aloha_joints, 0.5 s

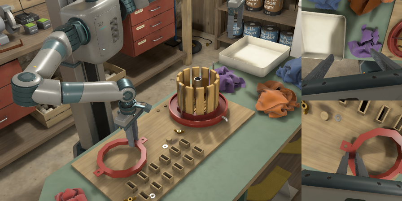R joints 99 69 -111 117 -93 77 47, 503 -405 48, 0 1 -100, 0 -100 -1, 20. L joints 108 45 -97 83 102 -97 38, 666 339 257, 0 0 -100, 0 -100 0, 128. Torso joints 654. Base. Camera 1143 -1193 967, -46 68 -58, 86 51 -9
[1.893, 0.787, -1.698, 1.454, 1.783, -1.697, 0.666, 1.00, 1.724, 1.197, -1.937, 2.035, -1.616, 1.338, 0.828, 0.15, 0.654, 0.000, 0.000, 0.000]

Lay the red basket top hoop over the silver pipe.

[1.893, 0.787, -1.698, 1.452, 1.784, -1.698, 0.665, 1.00, 1.942, 1.159, -1.843, 2.037, -1.409, 1.564, 0.852, 0.00, 0.654, 0.000, 0.000, 0.000]
